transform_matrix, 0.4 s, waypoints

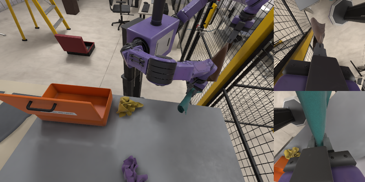R 421 -76 1041, 0 0 -100, 100 -1 0, 27. L 444 233 1282, 0 0 -100, -100 1 0, 2. Base. Camera 439 -684 1657, -36 51 -78, 78 63 4
right matrix: 0.013 1.000 -0.001 0.421 1.000 -0.013 -0.003 -0.076 -0.004 -0.001 -1.000 1.041; gripper: 0.027
left matrix: -0.013 -1.000 -0.002 0.444 -1.000 0.013 -0.005 0.233 0.005 0.002 -1.000 1.282; gripper: 0.002
base: 0.000 0.000 0.000

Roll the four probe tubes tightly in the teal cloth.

right matrix: 0.013 1.000 -0.001 0.421 1.000 -0.013 -0.004 -0.076 -0.004 -0.001 -1.000 1.042; gripper: 0.021
left matrix: -0.012 -1.000 -0.002 0.444 -1.000 0.012 -0.005 0.233 0.005 0.002 -1.000 1.282; gripper: 0.000
base: 0.015 0.000 0.000
